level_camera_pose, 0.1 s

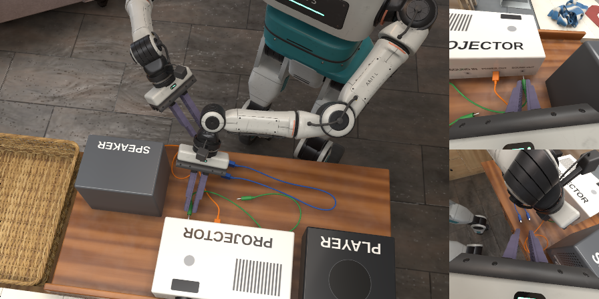R -84 1131 620, 44 81 -39, -67 0 -74, 23. L -99 1209 425, -24 74 -62, -97 -21 12, 11. Base. Camera 1258, -1 90 44, 100 1 0
R479783405544581461433500426023 L475802356476574438403479512011 B500500500

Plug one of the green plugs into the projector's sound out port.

L475802356476574438403479512000
